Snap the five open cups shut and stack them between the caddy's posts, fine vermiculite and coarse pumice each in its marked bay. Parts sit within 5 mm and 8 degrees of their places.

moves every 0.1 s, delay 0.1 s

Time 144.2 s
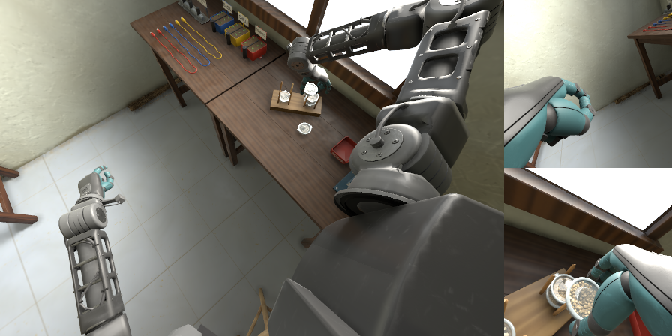C569 R564656401500600500598500520051t516511625i521579626m504575626r487612620e595557345 L372662298489595530561530427000t533422595i529390622m506460564r490462559e434620185

R517502515500521500500
R513502511500515500500
R507502505500508500500
hold
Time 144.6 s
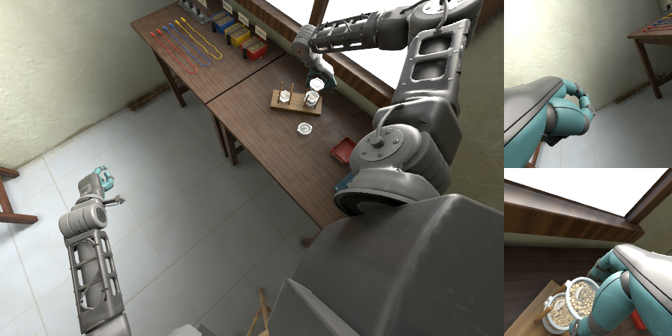C569 R571657407500600500599500489051t516511625i521579626m504575626r487612620e592562347 L372662298489595530561530427000t533422595i529390622m506460564r490462559e434620185

R500500500
hold
hold
hold
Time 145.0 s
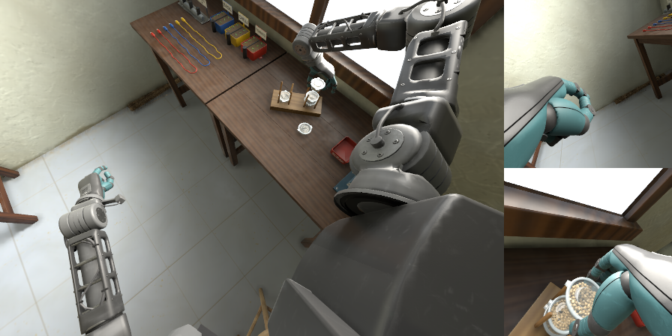C569 R572657407500600500599500486051t516511625i521579626m504575626r487612620e592563348 L372662298489595530561530427000t533422595i529390622m506460564r490462559e434620185

hold
hold
hold
hold
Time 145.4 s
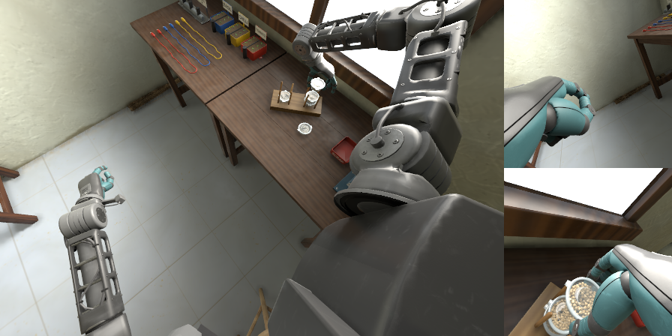C569 R572657407500600500599500486051t516511625i521579626m504575626r487612620e592563348 L372662298489595530561530427000t533422595i529390622m506460564r490462559e434620185

hold
R500504500
R500509500500498500500
R500513500
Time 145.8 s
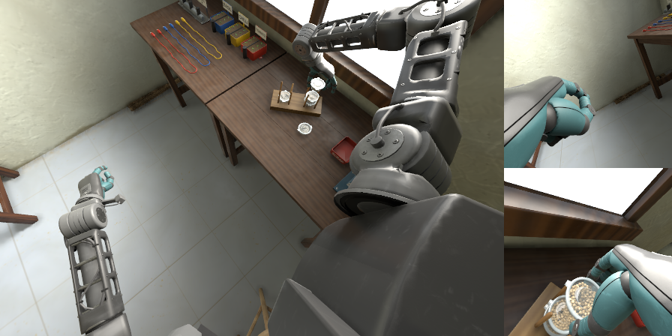C569 R572657407500600500599500486051t516511625i521579626m504575626r487612620e592563348 L372662298489595530561530427000t533422595i529390622m506460564r490462559e434620185

R500515500
R500517500500499500500
R500518500
R500517499
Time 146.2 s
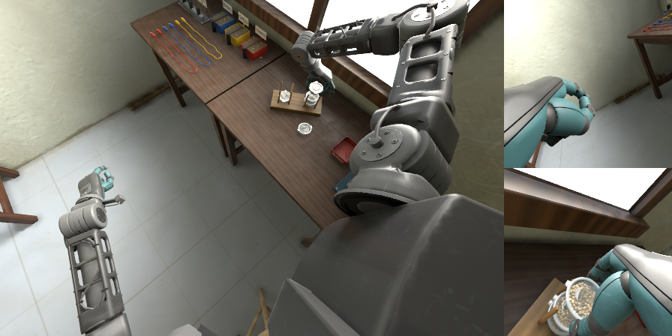C569 R572663407500600500599500489051t516511625i521579626m504575626r487612620e590566349 L372662298489595530561530427000t533422595i529390622m506460564r490462559e434620185

R500515500
R500509500
hold
hold
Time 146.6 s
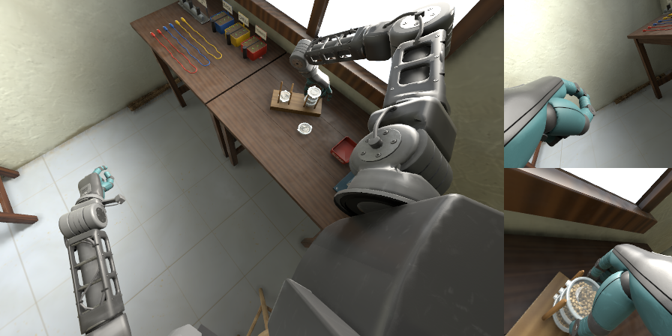C569 R572669407500600500599500489051t516511625i521579626m504575626r487612620e588569349 L372662298489595530561530427000t533422595i529390622m506460564r490462559e434620185

R500500500t500501500i500498500
hold
hold
hold
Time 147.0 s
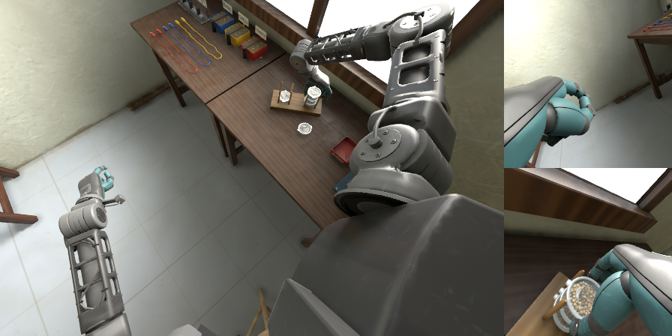C569 R572669407500600500599500489050t516511625i521578626m504575626r487612620e588569349 L372662298489595530561530427000t533422595i529390622m506460564r490462559e434620185

hold
hold
hold
hold
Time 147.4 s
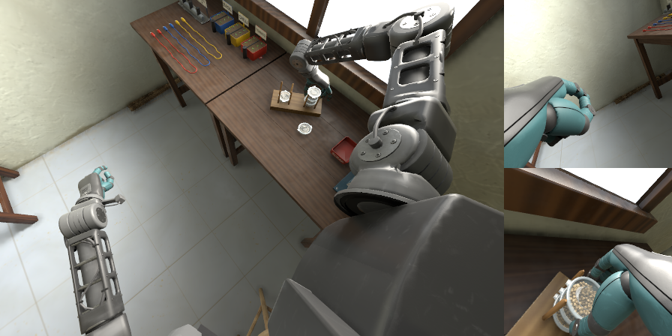C569 R572669407500600500599500489050t516511625i521578626m504575626r487612620e588569349 L372662298489595530561530427000t533422595i529390622m506460564r490462559e434620185

hold
hold
hold
hold
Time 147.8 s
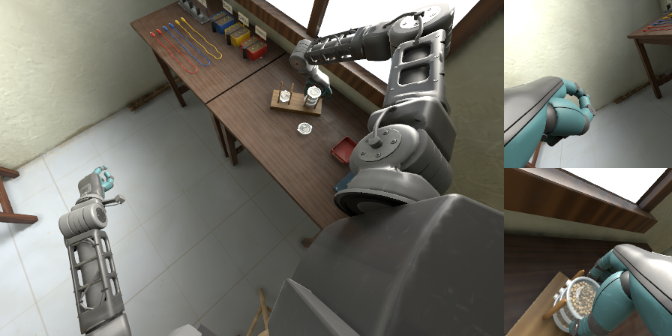C569 R572669407500600500599500489050t516511625i521578626m504575626r487612620e588569349 L372662298489595530561530427000t533422595i529390622m506460564r490462559e434620185

hold
hold
hold
hold
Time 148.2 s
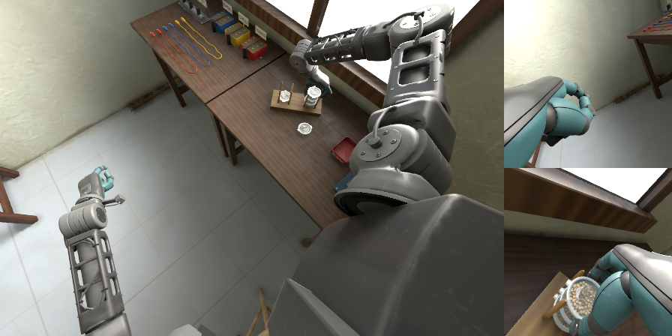C569 R572669407500600500599500489050t516511625i521578626m504575626r487612620e588569349 L372662298489595530561530427000t533422595i529390622m506460564r490462559e434620185

hold
Rt499495500i500504500m500503500
Rt499494500m500504501
Rt499494500i499505500m500504501
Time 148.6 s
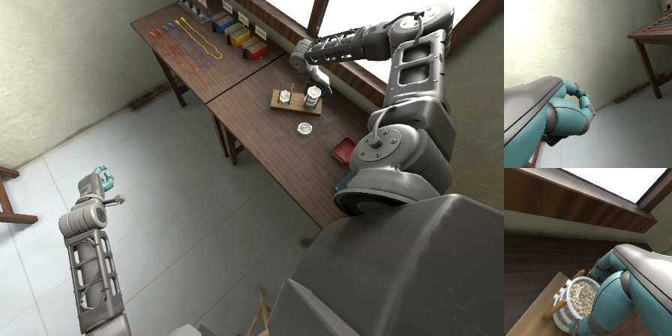C569 R572669407500600500599500489052t516511625i521579626m504575626r487612620e588569349 L372662298489595530561530427000t533422595i529390622m506460564r490462559e434620185

Rt499495500i500505500m500504501
Ri500505500m500503500
Rt499497500i501504500m500503500
Ri500504500m500503500
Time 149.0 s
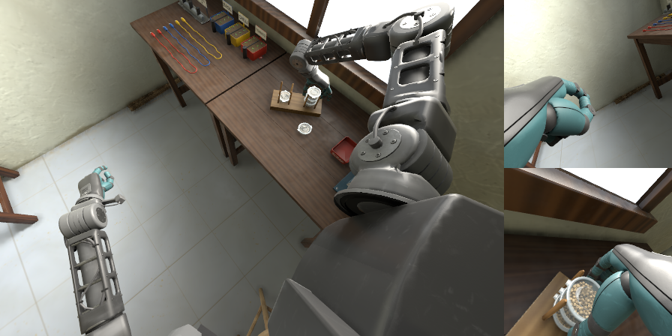C569 R572669407500600500599500489064t515504625i520585626m504581627r487612620e588569349 L372662298489595530561530427000t533422595i529390622m506460564r490462559e434620185

Ri500503500m500503500
Rt500500499i500503499
Rt500500499m500503499
Ri500502499
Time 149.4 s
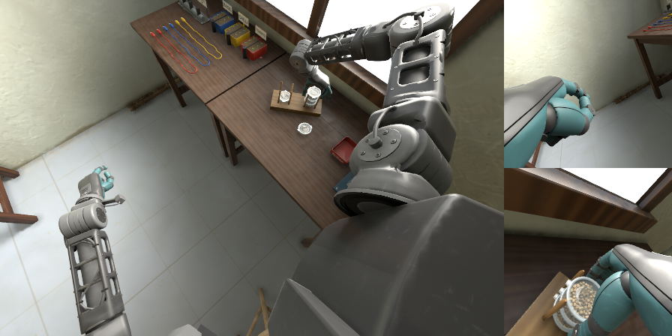C569 R572669407500600500599500489070t514502625i521589626m504584626r487612620e588569349 L372662298489595530561530427000t533422595i529390622m506460564r490462559e434620185

Ri500502500m500503500
Rm500504500
hold
Rm500503499
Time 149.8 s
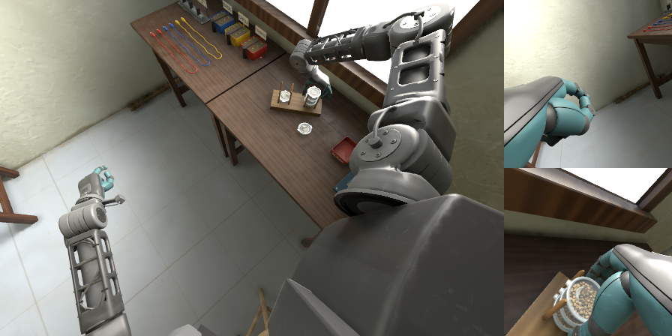C569 R572669407500600500599500489073t514502624i521592625m504587626r487612620e588569349 L372662298489595530561530427000t533422595i529390622m506460564r490462559e434620185

Rm500503499
hold
hold
hold
